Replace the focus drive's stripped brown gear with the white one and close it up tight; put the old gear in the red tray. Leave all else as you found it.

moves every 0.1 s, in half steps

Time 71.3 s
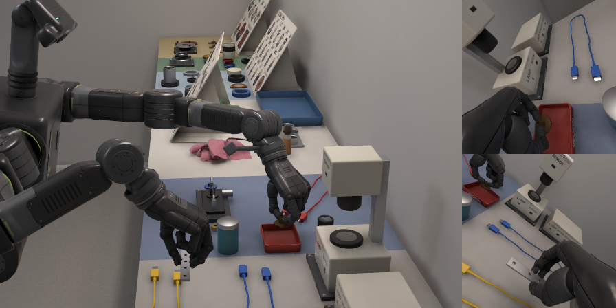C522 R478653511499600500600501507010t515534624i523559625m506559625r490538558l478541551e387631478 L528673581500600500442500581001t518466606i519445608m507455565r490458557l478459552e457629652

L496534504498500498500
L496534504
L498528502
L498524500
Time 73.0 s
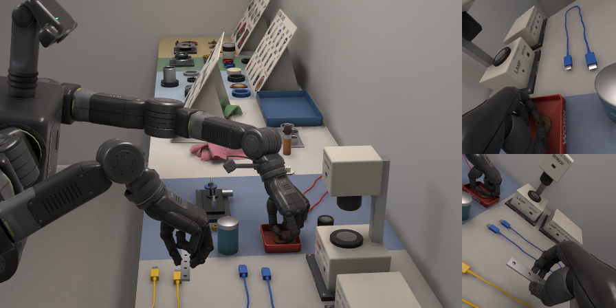C522 R478653511499600500600501507010t515534624i523559625m506559625r490538558l478541551e387631478 L528683581500600500443501582004t518468607i519443608m507455565r490458557l478459552e456635653

L498470502t499510500i498488500m500501505r500500503
L496450502t499509501i498488500m500500506r500501504l501501505
L497432506t499505500m500500506
L497414516500496500500m500500504r500503504l500500503
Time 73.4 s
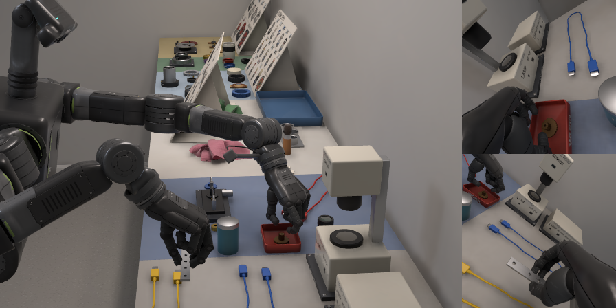C522 R478653511499600500600501507010t515534624i523559625m506559625r490538558l478541551e387631478 L528675581500600500443501582021t517478607i517430608m507456571r490459561l479460556e457631654

L501404532500488500500m500501503r500502504l500500502e504444526
L505408560500482500500l500500502e507446554
L509420588500478500500e507452578
L511446607500476502500r500499501
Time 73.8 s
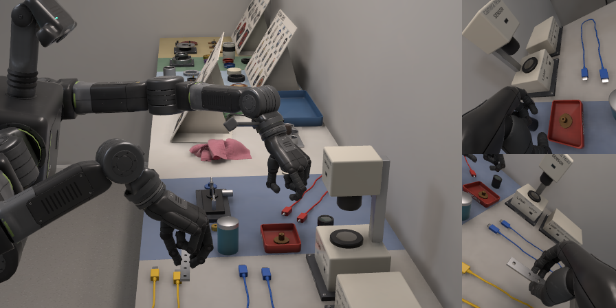C522 R478653511499600500600501507010t515534624i523559625m506559625r490538558l478541551e387631478 L529659591501600500436501577020t517478607i517429608m507457574r490461565l478460558e458622663

L512466615500476500500r500499501l500501501
L512484619500474500500
L512490621500474500500
L512496621500476502500l501500500e487496585
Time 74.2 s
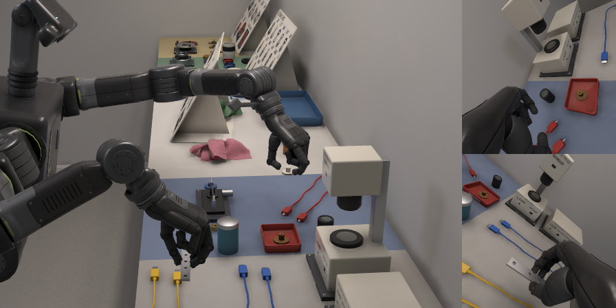C522 R478653511499600500600501507010t515534624i523559625m506559625r490538558l478541551e387631478 L532655612501600500424501565020t517478607i517429608m507457574r490460566l478461559e458620682

L513498623500476500500e483494584
L513498623500476500500e481496578
L513498623500474500500e480500572
L513498623500474502500e479502564
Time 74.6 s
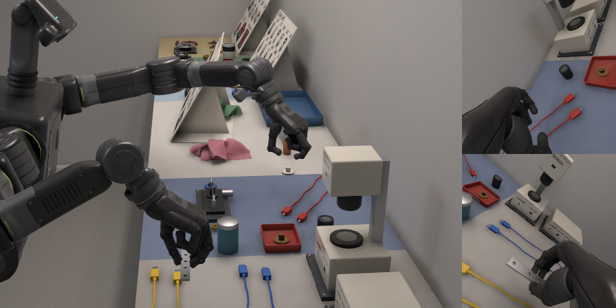C522 R478653511499600500600501507010t515534624i523559625m506559625r490538558l478541551e387631478 L534655635501600500415501552020t517478607i517429608m507457574r490460566l479461559e454619697

L514498623500476500500e477502560
L514498623500476500500e475500556
L512504621500476500500e474502552
L512518617500474500500
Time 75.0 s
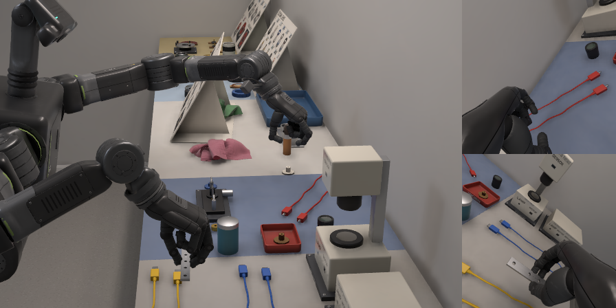C522 R478653511499600500600501507010t515534624i523559625m506559625r490538558l478541551e387631478 L537655658500600500407500538020t517478607i517429608m507457574r490460566l479461559e449619709

L513536611500476500500
L510556597500484500500
L509568580
L505572556
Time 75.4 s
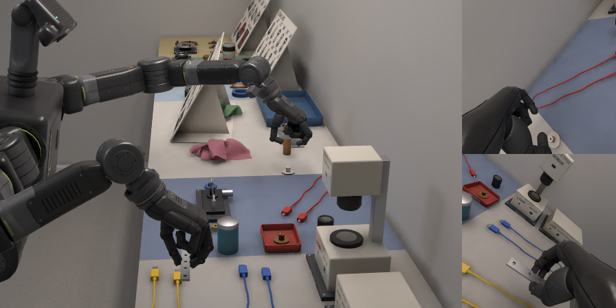C522 R478653511499600500600501507010t515534624i523559625m506559625r490538558l478541551e387631478 L540664676500600499404500527020t517478607i517429608m507457574r490460566l479461559e445625716

L503566534
L499554516
L499538506e498512502
L498522502
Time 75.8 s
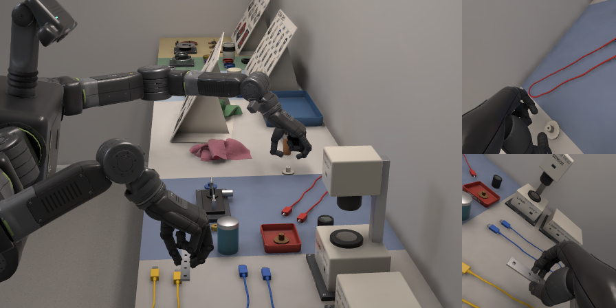C522 R478653511499600500600501507010t515534624i523559625m506559625r490538558l478541551e387631478 L540675681500600500404500527020t517478607i517429608m507457574r490460566l479461559e444630718

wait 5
L498498500
hold
hold
hold
L498510502t501495500i501506500
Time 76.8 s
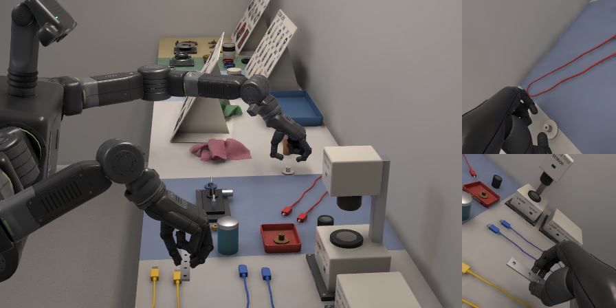C522 R478653511499600500600501507010t515534624i523559625m506559625r490538558l478541551e387631478 L540677680500600500404500527020t517478607i517429608m507457574r490460566l479461559e444630718

L496520502
L496530504i501506500
L498530504t500498500i501506500
L498526502t500498500i501505500
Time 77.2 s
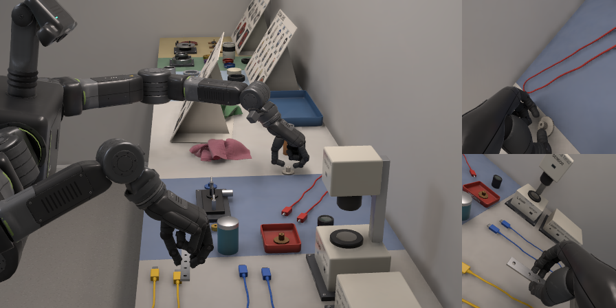C522 R478653511499600500600501507010t515534624i523559625m506559625r490538558l478541551e387631478 L540682681500600500404500527011t518473607i518437608m507457574r490460566l479461559e444633718

L498518500t500498500i501506500
L498508500t500497500i500506500
Lt500496500i500506500
Lt500496500i501506500
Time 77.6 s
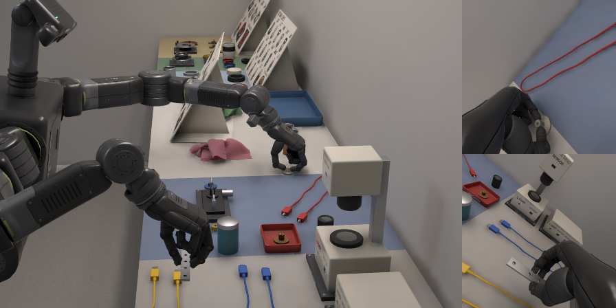C522 R478653511499600500600501507010t515534624i523559625m506559625r490538558l478541551e387631478 L540684681500600500404500527004t518469607i519444608m507457574r490460566l479461559e444634718

Lt500495499i501506499
Lt500499499i500501499
Lt500498498i500503497
Lt501495497i501506496m500500497r500500497l500500497
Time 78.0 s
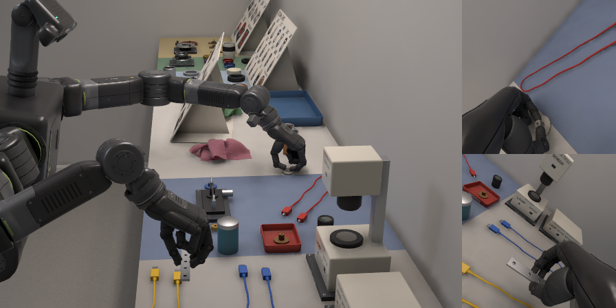C522 R478653511499600500600501507010t515534624i523559625m506559625r490538558l478541551e387631478 L540684681500600500404500527001t518467606i519446608m507457574r490460566l479461559e444634718

Lt501493497i502507496
L498496502m500500497
L498494502t500493497i501509496m500500497r500500497l501499498
L498488502i500509495m500500497l501499498
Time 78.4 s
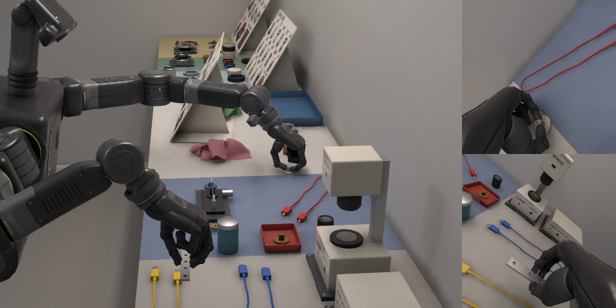C522 R478653511499600500600501507010t515534624i523559625m506559625r490538558l478541551e387631478 L540684681500600500404500527000t518466606i519446609m507457569r491460562l479460556e444634718

L498482502m500500497r499500497l501499498
L496474502m500500497r499500497l500500498
L496472502
L498470500m500500497r500499497l500500498
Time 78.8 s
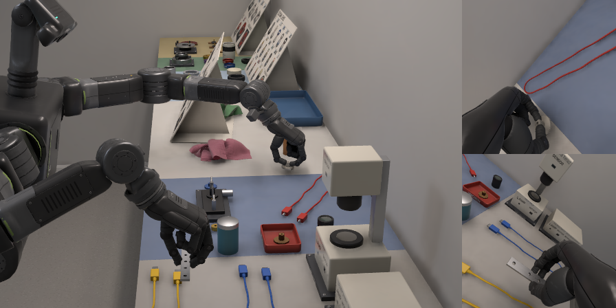C522 R478653511499600500600501507010t515534624i523559625m506559625r490538558l478541551e387631478 L540680681500600500404500527000t518466607i519446609m507457566r490460559l479460553e444632718

L498470500
hold
L498490502m500499498r500499499l500499499
hold
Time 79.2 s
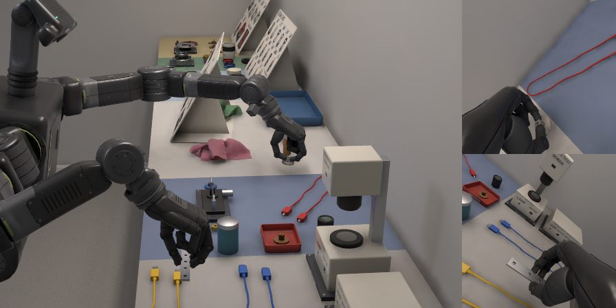C522 R478653511499600500600501507010t515534624i523559625m506559625r490538558l478541551e387631478 L540677681500600500404500527000t518466607i519446609m507456563r490459557l478459552e444631718

hold
Lm500499500r500499499l500499499
L498488500
L498470500
L494446497
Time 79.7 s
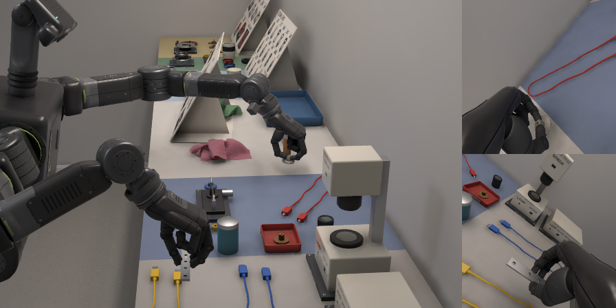C522 R478653511499600500600501507010t515534624i523559625m506559625r490538558l478541551e387631478 L540675681500600500404500527001t518466607i519446609m507455563r490458556l478458551e444630718

L487428491500496500500e498460502
L472420474500492500500
L452420454500488500500
L432434434500486500500
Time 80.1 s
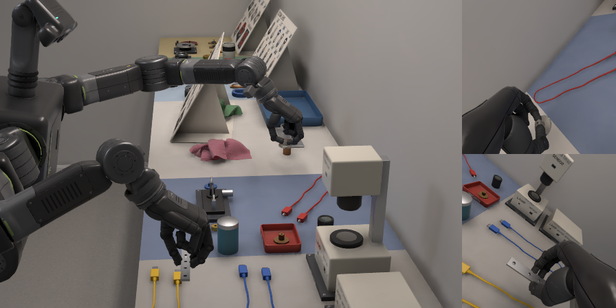C522 R478653511499600500600501507010t515534624i523559625m506559625r490538558l478541551e387631478 L536661676500600500403501523001t518466607i519446609m507455563r490458556l478458551e443622719

L421452422500484500500
L414472415500482502500
L414486413500482502500e499472494
L414494411500482502500
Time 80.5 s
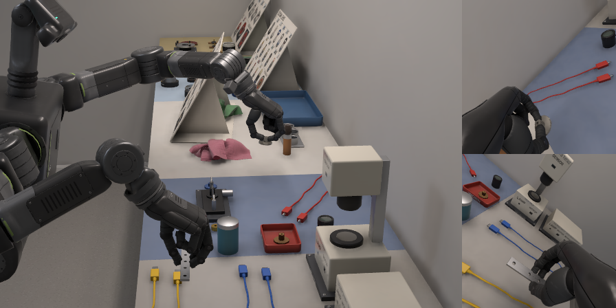C522 R478653511499600500600501507010t515534624i523559625m506559625r490538558l478541551e387631478 L521655660500600500401500512001t518466607i519446609m507455563r490458556l478458551e442617720

L414496411500482500500
R498498502500500498500 L412500411500482500500
L412500411500482500500
L414508415498484502500e526480450
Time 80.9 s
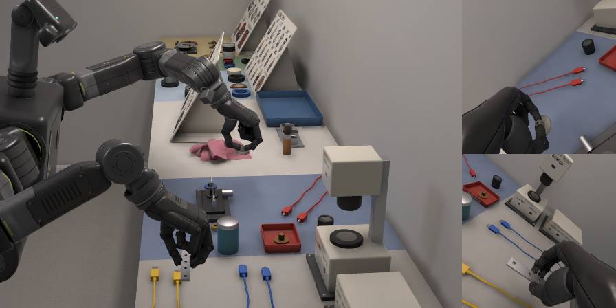C522 R478653511500600500600500507010t515534624i523559625m506559625r490538558l478541551e387631478 L505655644501600500400501501001t518466607i519446609m507455563r490458556l478458551e444613715

L421518420498484502500
L432532432500488502500
L443542445
R498496502 L458548459500498500500
